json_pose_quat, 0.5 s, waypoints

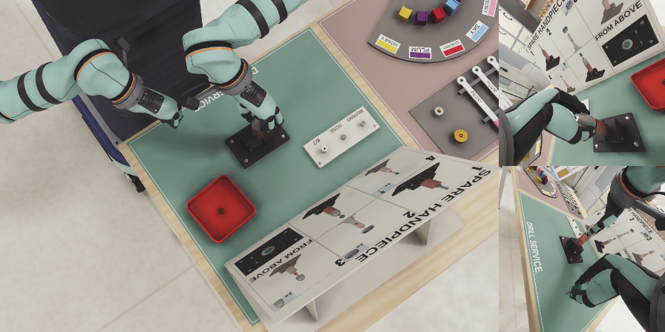R 389 -87 77, 4 3 -100, 83 55 5, 2, tips 12 28 104, 13 48 105, 6 38 53. L 495 41 106, 0 0 -100, -87 -49 0, 18, tips 13 -24 104, 20 -54 105, 6 -55 106. Base. Camera 835 -232 1234, -24 18 -95, 58 82 1
{"right": {"position": [0.389, -0.087, 0.077], "rotation": [0.012, 0.473, 0.881, 0.024], "gripper": 0.002, "thumb": [0.012, 0.028, 0.104], "index": [0.013, 0.048, 0.105], "middle": [0.006, 0.038, 0.053]}, "left": {"position": [0.495, 0.041, 0.106], "rotation": [0.001, -0.863, 0.505, 0.001], "gripper": 0.018, "thumb": [0.013, -0.024, 0.104], "index": [0.020, -0.054, 0.105], "middle": [0.006, -0.055, 0.106]}, "base": [0.000, 0.000, 0.000]}

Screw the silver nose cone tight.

{"right": {"gripper": 0.000, "thumb": [0.013, 0.037, 0.102], "index": [0.014, 0.040, 0.102]}, "left": {"position": [0.495, 0.042, 0.105], "rotation": [-0.003, -0.570, 0.822, 0.000], "gripper": 0.002, "thumb": [0.014, -0.039, 0.099], "index": [0.019, -0.047, 0.103], "middle": [0.005, -0.046, 0.102]}}
